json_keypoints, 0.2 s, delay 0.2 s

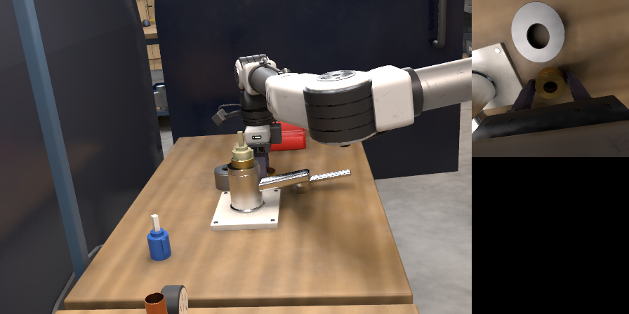R 739 -213 17, 0 0 -100, 3 -100 0, 61. Base. Camera 598 829 431, 17 -93 -33, -98 -15 -10
{"arm": {"points": [739.9, -213.1, 136.5, 738.2, -172.7, 16.6, 740.5, -253.3, 16.4]}, "base": [0.0, 0.0, 0.000]}

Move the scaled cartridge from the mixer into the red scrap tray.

{"arm": {"points": [740.0, -213.4, 156.1, 738.1, -171.5, 36.3, 740.6, -254.5, 36.0]}, "base": [-0.1, 0.0, 0.000]}
